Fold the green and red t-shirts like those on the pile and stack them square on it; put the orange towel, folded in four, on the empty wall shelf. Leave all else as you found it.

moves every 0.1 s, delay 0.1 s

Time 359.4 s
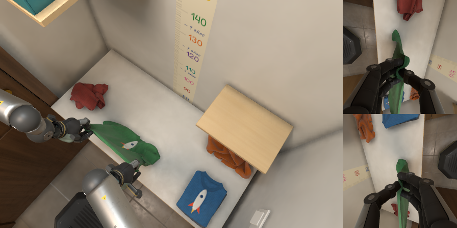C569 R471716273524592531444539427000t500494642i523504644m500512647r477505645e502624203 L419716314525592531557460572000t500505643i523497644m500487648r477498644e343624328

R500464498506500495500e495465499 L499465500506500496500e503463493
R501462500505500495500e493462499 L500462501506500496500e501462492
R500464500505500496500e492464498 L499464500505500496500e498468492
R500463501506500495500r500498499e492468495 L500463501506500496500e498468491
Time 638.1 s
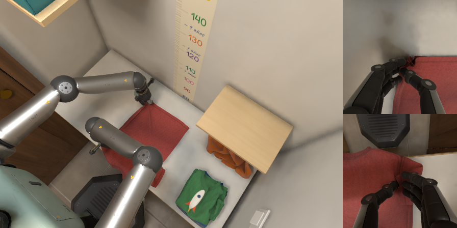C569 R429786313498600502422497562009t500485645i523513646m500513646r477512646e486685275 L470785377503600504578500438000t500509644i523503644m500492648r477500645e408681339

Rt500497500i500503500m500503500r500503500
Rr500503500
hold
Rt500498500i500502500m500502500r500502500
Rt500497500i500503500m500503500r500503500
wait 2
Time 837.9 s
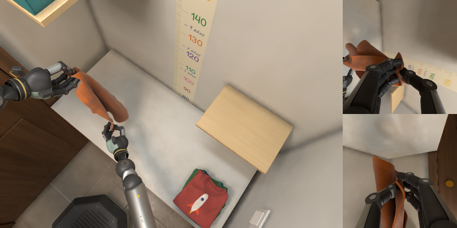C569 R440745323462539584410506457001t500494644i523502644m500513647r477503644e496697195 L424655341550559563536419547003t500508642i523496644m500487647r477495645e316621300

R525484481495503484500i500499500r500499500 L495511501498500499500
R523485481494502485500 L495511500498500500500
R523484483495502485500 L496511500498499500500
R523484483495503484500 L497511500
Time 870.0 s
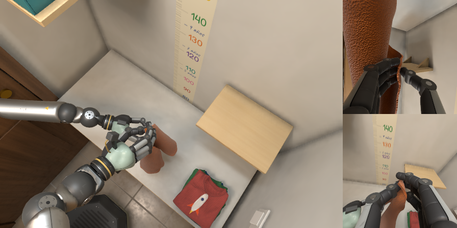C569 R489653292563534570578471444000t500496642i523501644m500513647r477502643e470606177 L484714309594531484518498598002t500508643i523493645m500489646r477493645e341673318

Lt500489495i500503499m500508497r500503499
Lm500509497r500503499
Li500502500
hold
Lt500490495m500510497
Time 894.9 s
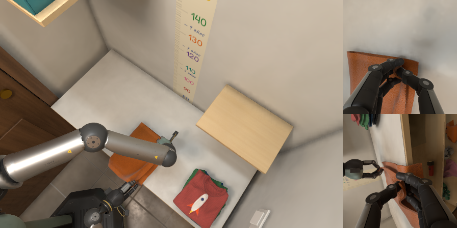C569 R460785263559550563465587465000t500497642i523501644m500514648r477502643e455718153 L498784313493593535578527443000t500502642i523500644m500486649r477499644e440679294

hold
R501501498 L500500498
R503503496 L502502497
R504504494 L503503496
R504504494 L504502496
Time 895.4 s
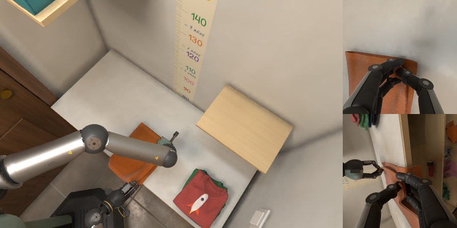C569 R461786262559550563465587465000t500497642i523501644m500514648r477502643e455718152 L498785313492593535578527443000t500502642i523500644m500486649r477499644e440680293

R504504495 L503501497
R503504496t500508496 L502501497
R501502497t500504498i500502501m500490497r500501501 L502501497t500496498i500498500m500512495r500498500
Rt500497501i500506502m500493498r500505502 L501500497t500503501i500495502m500509497r500495502
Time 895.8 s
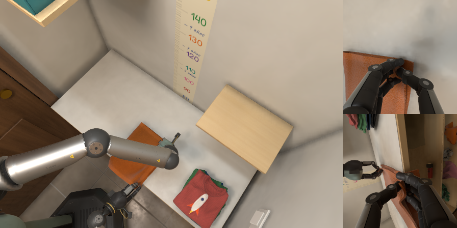C569 R463788261559550563465587465000t500497642i523501644m500514648r477502643e455718151 L500786311493593535578527443000t500502642i523500644m500485649r477499644e441682290

Rt500489503i500511503m500499499r500510503 L501499498t500511503i500489503m500503498r500490503
Rt500492502i500507502m500496498r500506502 L501498498t500509503i500492503m500506498r500493503
R499499498t500489502i500507501m500499498r500507501 L500498498t500512503i500491502m500503498r500492502
Rt500495501i500503500m500499499r500503500 L500498498t500507501i500497500m500503498r500497500
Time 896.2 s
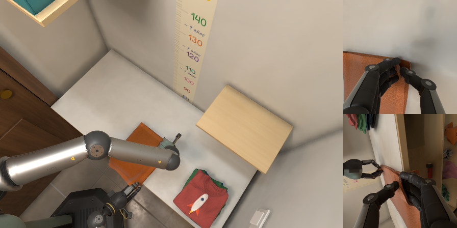C569 R463788261559550563465587465004t500489644i523509646m500511647r477509646e455718151 L501787311493593535578527443004t500510644i523491647m500488647r477491647e442683288

R498499499t500495500i500505500m500504500r500505500 L500499498t500507501i500496500m500498499r500494500
R498498499t500498500i500503500m500503500r500502500 L500499497t500501500i500499500m500499500r500498500
Rt500496500i500505500m500506500r500505500 L501498498t500502500i500496500m500495501r500495500
Rt500498500i500502500m500502500r500502500 L501498498t500500499i500498500m500497501r500498500
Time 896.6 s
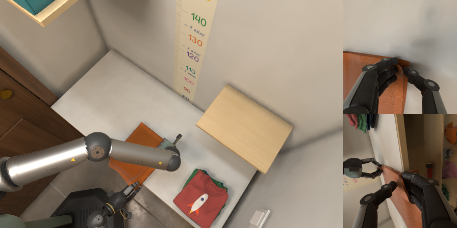C569 R463788260559550563465587465012t500484645i523514646m500514646r477514646e455718151 L502787310493593535578527443010t500516645i523487647m500488646r477487647e443683287

Rt500495500i500505500m500505500r500505500 L500499497t500504500i500495500m500494500r500495500
R499499498t500498500i500502500m500502500r500502500 L500498497t500501500i500499500m500499500r500499500
R496499495t500495500i500505500m500505500r500505500 L500494498501500499500t500504500i500496500m500496500r500496500
R493498491t500498500i500502500m500502500r500502500 L499488498501499497500t500501500i500499500m500499500r500499500
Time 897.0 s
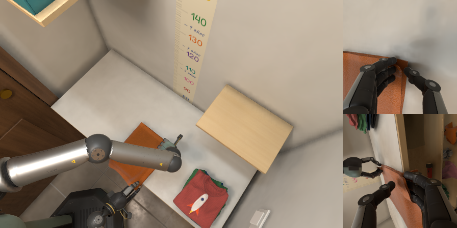C569 R462788260559550563465587465019t500481645i523518646m500518646r477518646e455718150 L503786310493593535578527443016t500518645i523484647m500484647r477484647e443684286

R490497488t500495500i500505500m500505500r500505500 L498482498501498494500t500505500i500496500m500495500r500496500
R487497486t500498500i500502500m500502500r500502500 L498479498501497493500t500501500i500499500m500499500r500499500
R487497486t500495500i500505500m500505500r500505500 L498478497501497492500t500504500i500496500m500496500r500496500
R489497487t500498500i500502500m500502500r500502500 L497479496501497492500t500501500i500499500m500499500r500499500
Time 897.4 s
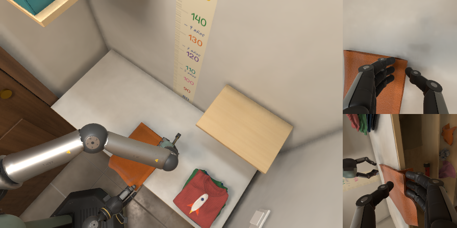C569 R458787255559550563465587465027t500477645i523522646m500522646r477522646e456716150 L503779309500593537582521446022t500521645i523481647m500481647r477481647e440677293

R492497490t500495500i500505500m500504500r500505500 L496481497500497493500t500504500i500496500m500496500r500496500
R493497492500499500500t500498500i500502500m500501500r500502500 L496482497499496493500t500501500i500499500m500499500r500499500
R493497494499499501500t500495500i500504500m500504500r500505500 L494482498499494493500t500504500i500496500m500496500r500496500
R494497494t500498500i500501500m500502500r500501500 L491483498498494493500t500501500i500499500m500499500r500499500
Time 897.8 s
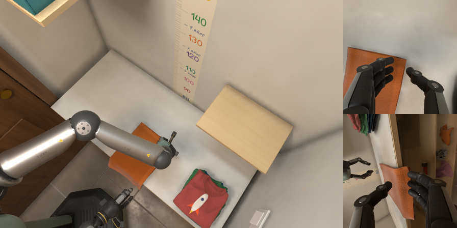C569 R455786251559550563465586464034t500473645i523526646m500525646r477526646e458714150 L502771308508593537587511451027t500523645i523478647m500478647r477478647e435670301

R495497494t500495500i500504500m500505500r500504500 L488484497498494493500t500504500i500496500m500496500r500496500
R496497495499499501500t500498500i500502500m500502500r500501500 L485485498498494493500t500501500i500499500m500499500r500499500
R495497496t500495500i500505500m500505500r500505500 L484485498498494493500t500504500i500496500m500496500r500496500
R496498495t500498500i500502500m500501500r500502500 L483485498499494493500t500501500i500499500m500499500r500499500
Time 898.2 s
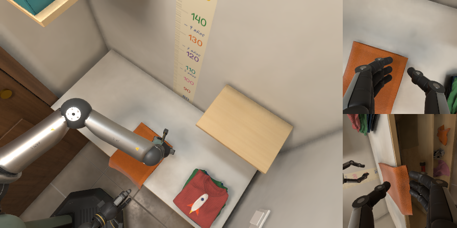C569 R453785249557552563464585463042t500469645i523529646m500529646r477529646e458713148 L497765308515592535591500459033t500526645i523475647m500475647r477475647e428666310

R496498496500499500500t500496500i500504500m500504500r500505500 L481486498499495493500t500504500i500496500m500496500r500496500
R496497497499499501500t500498500i500501500m500501500r500501500 L478487498498494493500t500501500i500499500m500499500r500499500
R497497497499499501500t500495500i500504500m500505500r500504500 L476488498498494493500t500504500i500496500m500497500r500496500
R498498497t500498500i500502500m500502500r500501500 L476489498498494493500t500501500i500500499m500500499r500499500
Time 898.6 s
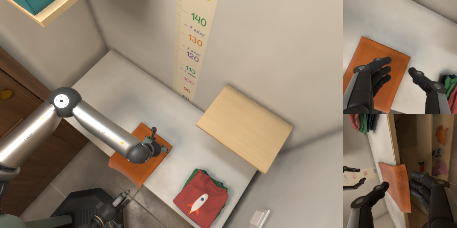C569 R451785248556554563463584461048t500466645i523532646m500532646r477532646e459712147 L489759307522591535594489468038t500529645i523473647m500472647r477472647e420663319

R498498498t500495500i500505500m500505500r500505500 L480492498499495495500t500504500i500496500m500496500r500497500
R498498499499499500500t500496500i500504500m500504500 L485495499499497497500t500505500i500495500m500495500r500496500
Rt500496500i500504500r500504500 L492497499e495497503
L497498499500500499500
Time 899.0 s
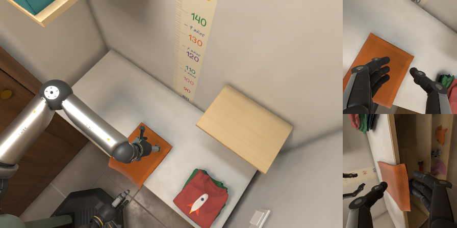C569 R451784248555554563464584460056t500462645i523536646m500537646r477536646e459712145 L481756307527590534595482474046t500532645i523469647m500469647r477469647e412662325

Li500499500
hold
hold
hold
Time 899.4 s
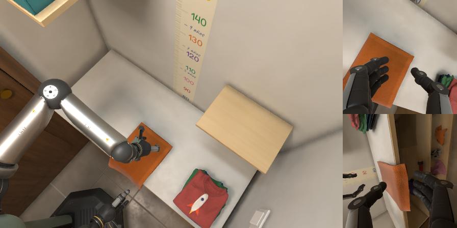C569 R451784248555554563463584460059t500461645i523538646m500537646r477538646e459712145 L481756307528590535595481473049t500534645i523467647m500467647r477467647e411662325

R500500499 L500499498
R500500498500501500500 L501499497 B500500502
R501499497 L502499497 B500499503
R501499497501501500500 L503499497500501500500 B499499504
R502499497501501500500 L504499495 B499499506
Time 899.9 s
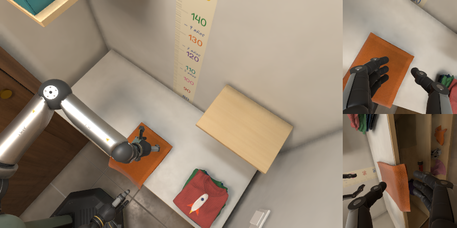C569 R451784248555554563463584460059t500461645i523538646m500537646r477538646e459712145 L481756307527590535595481474049t500534645i523467647m500467647r477467647e411662325

R502499496500501500500 L505498494500501500500 B499498507
R503499496500502500500 L506498494500502500500 B499498508
R504499495500502500500 L508499493 B498498509
R504499494500502500500 L508499493500502500500 B498498510
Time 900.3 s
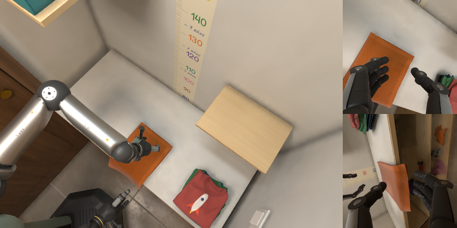C569 R451784248555554563463584460059t500461645i523538646m500537646r477538646e460712146 L481756307527590534595482474049t500534645i523467647m500467647r477467647e410662324

R504499494500502500500 L509499492500503500500 B499497511
R504499494500503500500 L510499491 B499497512
R506500493500503500500 L511499490501502500500 B498497514
R506500493500503500500 L512499489500503500500 B498497515
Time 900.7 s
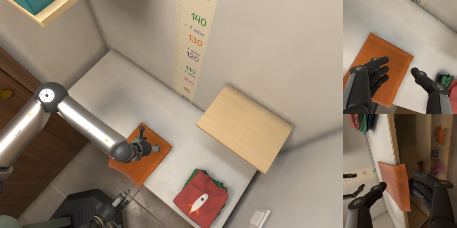C569 R451784248555554563463584460059t500461645i523538646m500537646r477538646e461712147 L481756307527590534595482474049t500534645i523467647m500467647r477467647e409662322

R506499493500503500500 L512498489500504500500 B498496515
R506499492500503500500 L513498489500504500500 B497496516
R507499491500503500500 L515499487500503499500 B497496518
R508499491500504499500 L515499487500503499500 B497496519
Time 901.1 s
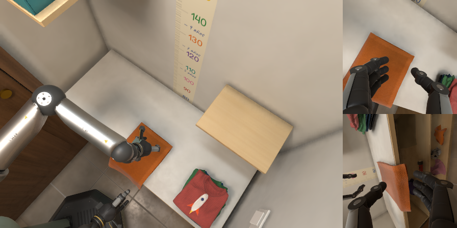C569 R451784248555555563463584460059t500461645i523538646m500537646r477538646e463711148 L481756307527590534595482473049t500534645i523467647m500467647r477467647e407662319

R508499491501504499500 L515499487500504500500 B498495519
R508500491500504500500 L516499486500504500500 B497495519
R509500490500504500500 L518499486500504500500 B497495520
R509499489500505500500 L518498484501505500500 B497495521
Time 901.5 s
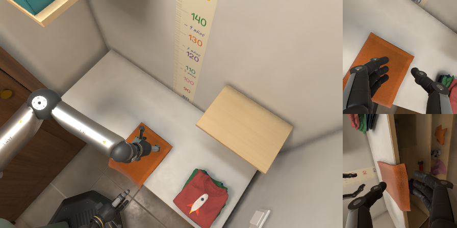C569 R451784248555554563463584460059t500461645i523538646m500537646r477538646e465710152 L481756307527590534595482474049t500534645i523467647m500467647r477467647e404662316

R509499490500505500500 L518498484501505499500 B497495522
R510499490500505500500 L519499485500504499500e516499486 B497495523
R510499489500504500500 L519499485500504500500 B497495523
R510499489500504500500 L520498484500505500500 B497495523
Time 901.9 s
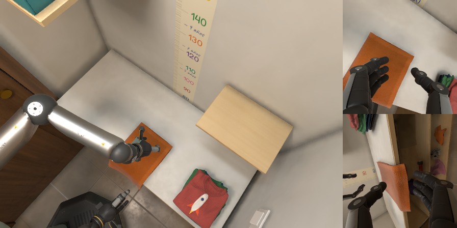C569 R451784248555555563463584460059t500461645i523538646m500537646r477538646e468709155 L481756307527590535595482474049t500534645i523467647m500467647r477467647e401662312

R510500489500505500500 L520499483500505500500 B497494523
R510500489500505500500 L519499484500505500500 B497494524
R510500488500505500500 L519499483500505500500 B496494525
R510499488500505499500 L520499483500505499500 B496495524
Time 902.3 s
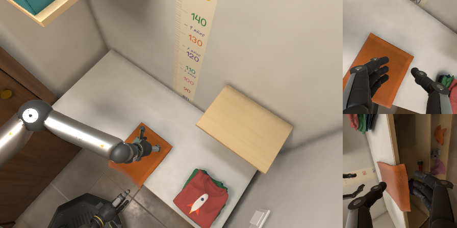C569 R451784248555555563463584460059t500461645i523538646m500537646r477538646e471708159 L481756307527590535595482474049t500534645i523467647m500467647r477467647e399663306

R510499489501505499500 L520499484500505499500 B496495524
R510499489500505500500 L520499484500505500500 B497494524
R510500489500505500500 L521499484500505500500 B497494525
R511500488500505500500 L521499483500505500500 B497494525
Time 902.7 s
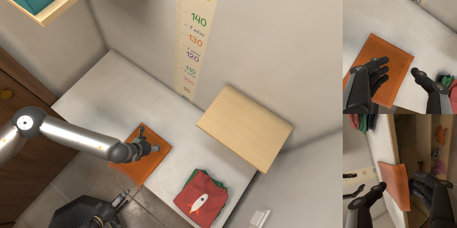C569 R451784248555554563463584460059t500461645i523538646m500537646r477538646e473706165 L481756307527590534595482473049t500534645i523467647m500467647r477467647e396664301

R510499489500505500500 L520499483500505500500 B496494524
R510499489500505500500 L520499483500505500500 B496494524
R509499489500505500500 L519498484501504499500 B497495524
R510499489500505500500 L519499484501504499500 B497495524
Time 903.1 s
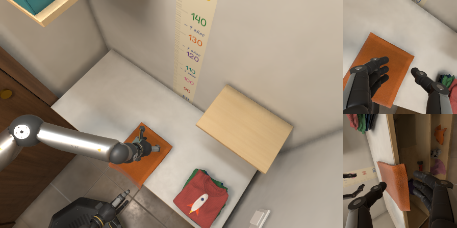C569 R451784248555554563463584460059t500461645i523538646m500537646r477538646e474704170 L481756307527590534595482473049t500534645i523467647m500467647r477467647e394665294

R510500490500505500500 L520500485500505500500 B497494523
R509500489500505500500 L519499485500505500500 B497494523
R509499489500504500500 L518498485500504500500 B497495522
R509499490500504499500 L517499485500504500500 B497495521
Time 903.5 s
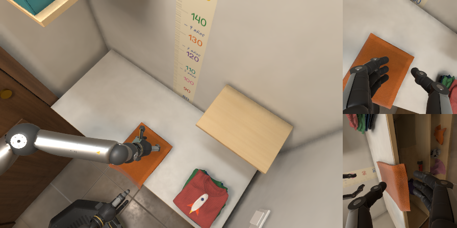C569 R451784248555555563462584460059t500461645i523538646m500537646r477538646e476703175 L481756307527590535595482474049t500534645i523467647m500467647r477467647e392666288

R508499490500505499500 L517499486500505500500 B497495521
R508499491500504500500 L517499487500504499500 B497495521
R508499491500504500500 L516499487500504499500 B497496520
R508499491500504500500 L515499487500504500500 B497496520
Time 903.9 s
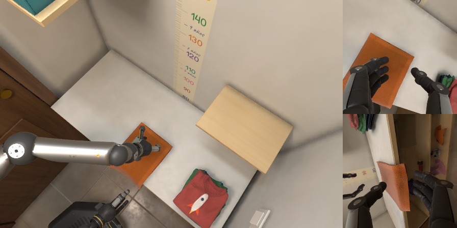C569 R451784248555554563463584460059t500461645i523538646m500537646r477538646e477700181 L481756307527590535595482474049t500534645i523467647m500467647r477467647e391668281

R506499492500504500500 L514499488500504500500 B497496518
R506500492500504500500 L514499488500503500500 B497496517
R506500492500503500500 L513499488500503500500 B498496516
R506499492500503500500e507497492 L512499489500503500500 B498496516
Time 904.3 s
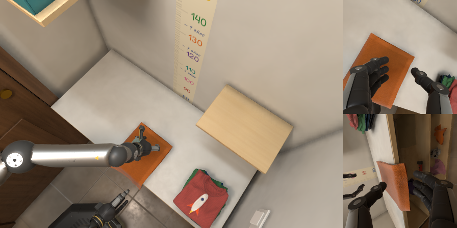C569 R451784248555554563463584460059t500461645i523538646m500537646r477538646e477699186 L481756307527590534595482474049t500534645i523467647m500467647r477467647e391670275

R506499493500503500500e507498491 L512499491501503499500 B498496515
R505499494500503500500e506500492 L510499491501503499500 B498497513
R504499494e505500492 L508498492500503500500 B498497512
R504499495500502499500e504500492 L507499493 B498497512
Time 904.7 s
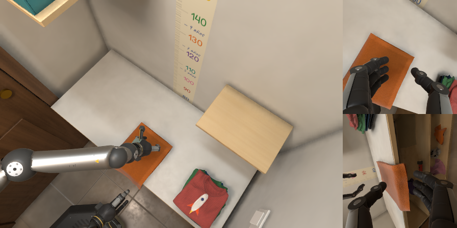C569 R451784248555554563463584461059t500461645i523538646m500537646r477538646e478697188 L481756307527590535595482474049t500534645i523467647m500467647r477467647e391671270

R503499495500502500500e504502493 L507499493500502500500 B499498510
R503499495500502500500e504502493 L506500493 B499498509
R502500496 L505499495500501499500 B499498508
R502499497500501500500 L504499495500502499500 B499498507
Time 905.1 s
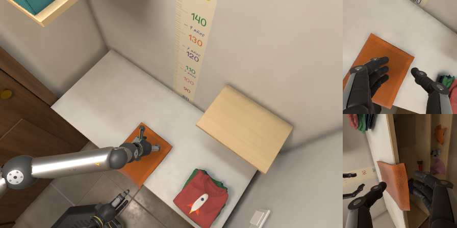C569 R451784248555554564463584460059t500461645i523538646m500537646r477538646e479696190 L481756308526590535595482474049t500534645i523467647m500467647r477467647e391673264

R501499497500501500500 L502498496 B499499505
R500499497500501500500 L501499497 B499499504
L500499498 B500499503
R500499499
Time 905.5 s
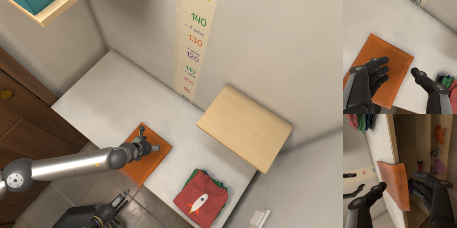C569 R451784248555554564463584460059t500461645i523538646m500537646r477538646e479695191 L481756307527590535595481474049t500534645i523467647m500467647r477467647e391674262

hold
hold
hold
Rm500501500 L490499497500498498500
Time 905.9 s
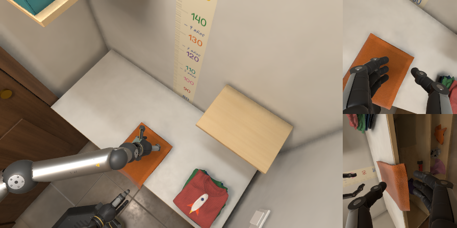C569 R451784248555554564463584460059t500461645i523538646m500537646r477538646e480695191 L481757308527590535595481474049t500534645i523467647m500467647r477467647e392674262

R499499499t500498500i500502500m500502500r500502500 L483499494500495496500t500501500i500499500m500499500r500499500
R499500500 L475499492499492493500t500503500i500497500m500497500r500496500
R499500500 L470500490499490492500t500501500i500499500m500499500r500499500
R500501499t500498500i500502500m500502500r500502500 L468499489499489491500t500504500i500496500m500496500r500496500
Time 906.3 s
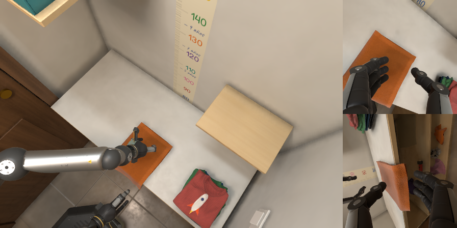C569 R451784248555554564463584460061t500460645i523539646m500539646r477539646e480695191 L475757306530588537595476481051t500535645i523466647m500466647r477466647e383670273

R500501499 L469499488499489491500t500502500i500499500m500499500r500499500
R500501499t500497500i500503500m500503500r500503500 L470500488499489491500t500505500i500496500m500496500r500496500
R500501500t500498500i500501500m500502500r500501500 L471502488499489491500t500501500i500499500m500499500r500499500
R501501500t500497500i500503500m500503500r500503500 L471503489499489492500t500504500i500496500m500496500r500496500
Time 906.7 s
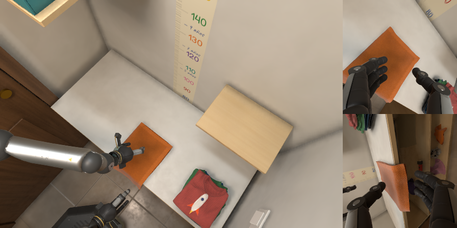C569 R452785249555554564463584460064t500458645i523541646m500540646r477541646e480696190 L462757301535584542593463497056t500538645i523464647m500464647r477464647e369669285

R501502500t500498500i500501500m500501500r500501500 L473502489499489492500t500501500i500499500m500499500r500499500
R500502500t500497500i500503500m500503500r500503500 L475502489499489491500t500505500i500495500m500495500r500495500
R500502500t500498500i500501500m500501500r500502500 L474503489499489491500t500502500i500499500m500499500r500499500
R500501500t500496500i500504500m500504500r500504500 L475503489499490491500t500505500i500496500m500496500r500496500
